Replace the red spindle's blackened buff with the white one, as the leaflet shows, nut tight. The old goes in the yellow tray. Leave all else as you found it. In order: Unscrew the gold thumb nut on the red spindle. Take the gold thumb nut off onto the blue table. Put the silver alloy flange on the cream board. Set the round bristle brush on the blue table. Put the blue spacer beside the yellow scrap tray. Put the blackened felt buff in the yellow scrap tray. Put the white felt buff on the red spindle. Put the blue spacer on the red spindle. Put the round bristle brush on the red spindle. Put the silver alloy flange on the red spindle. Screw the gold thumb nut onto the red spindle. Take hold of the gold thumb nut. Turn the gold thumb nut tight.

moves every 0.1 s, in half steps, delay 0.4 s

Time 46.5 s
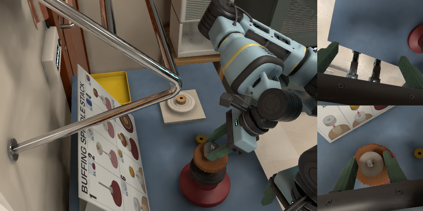C546 R538659368443582507512500599042e547607439 L562637307501600500466500594110e605596245

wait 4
R500476500e510480503
R500454500
R502448500
R500458500
R500476500
hold
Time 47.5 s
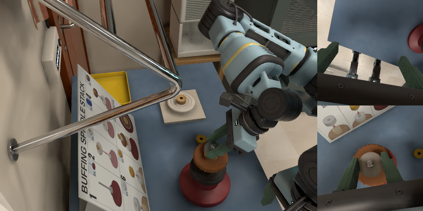C546 R538657368443582507512500599040e547606439 L562638306501600500466500594110e605596245

hold
hold
R481500526500496500500
R461504554500494500500
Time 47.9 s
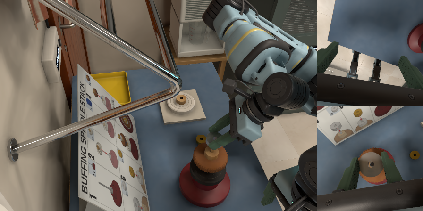C546 R538648368443582507512500599040e549602440 L562637307501600500466500594110e605596245

R449512575500494500500
R446520580500492500500e543550594
R447534578500492500500e548554588
R449546575500492502500e550558576
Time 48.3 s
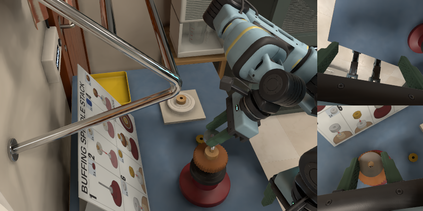C546 R536648372443582506510500600040e550603443 L562637306501600500466500594110e605596245

R451554573500492502500e551560566
R451558571500492500500e553552561
R451558571500492500500
R452558569500492500500
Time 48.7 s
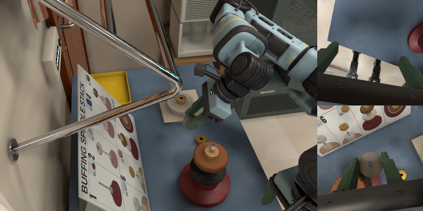C546 R524654389443582502504500600040e559614463 L562637307500600500466500594110e605596245

R452558569500492500500
R452558569500492502500
R454560569500492502500
R456564565500490500500
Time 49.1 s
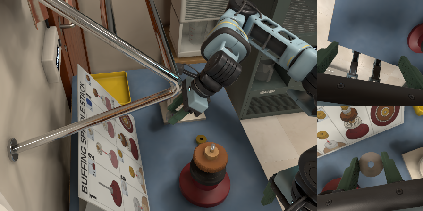C546 R513667404443582499498500600040e570626476 L562637307500600500466500594110e605596245

R463572554500490500500
R474578537500492500500
R486568518500494500500
R496554504500496500500
